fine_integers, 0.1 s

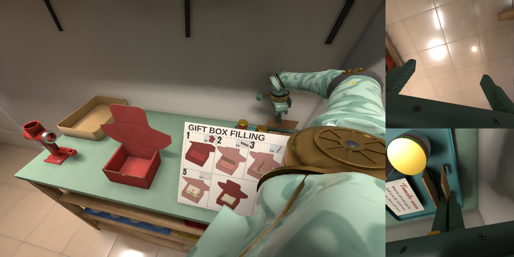R 203 -783 107, -23 -16 -96, 51 -86 3, 2. L 375 537 40, 0 0 -100, 0 100 0, 110. Base. Head -48 42. Camera 122 -62 580, 50 -55 -67, -74 -67 0
20299,-78349,10697,29098,7878,-4083,174,37492,53700,4024,11,-31407,-5,11000,0,0,0,-8387,7322

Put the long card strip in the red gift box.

22297,-76514,15014,28332,7961,-3487,0,37500,53721,4005,9,-31409,2,11000,5,-15,3,-8384,7323
